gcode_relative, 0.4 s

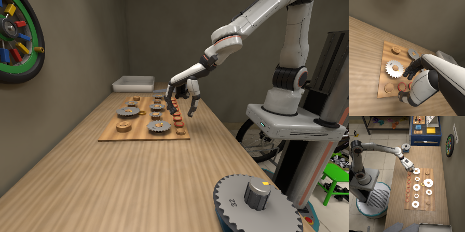R 591 215 91, 0 1 -100, 92 -39 0, 52, tips 22 29 177, 34 103 178, 9 103 178, -14 57 94, -31 55 85. Base. Camera 611 808 319, 1 -92 -39, -100 -3 3

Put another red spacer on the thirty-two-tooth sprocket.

G91 G1 X5.9 Y-19.2 Z-26.5 A0.1 B0.2 C-1.2 S52.3
